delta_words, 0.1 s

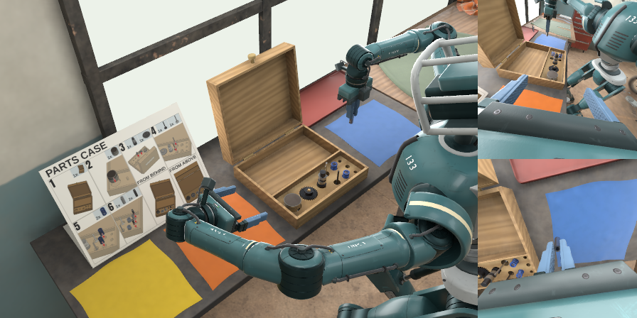R 316 992 1225, 1 100 0, 75 -1 66, 12. L -26 926 801, 71 37 60, 65 0 -76, 110. Base. Camera 1907, -3 69 72, 100 5 0

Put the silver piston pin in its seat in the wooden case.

R left 4 down 1 near 42 tipaway 0 close 12 L right 0 B500500500
